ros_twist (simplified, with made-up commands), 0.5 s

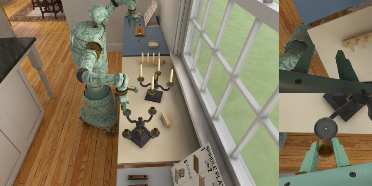R 308 -712 202, 2 -2 -100, 23 -97 3, 28. L 409 216 337, 0 0 -100, 82 -58 0, 44. Base. Camera 346 -1482 1023, 6 73 -68, 100 -8 0

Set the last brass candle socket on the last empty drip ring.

right_twist: {linear: {x: 0.002, y: 0.000, z: -0.001}, angular: {x: 0.00, y: -0.01, z: 0.00}}
right_gripper: {position: 0.000}
left_twist: {linear: {x: 0.000, y: 0.000, z: 0.000}, angular: {x: 0.00, y: 0.00, z: 0.00}}
left_gripper: {position: 0.044}
cmd_vel: {linear: {x: 0.000, y: 0.000}, angular: {z: 0.000}}
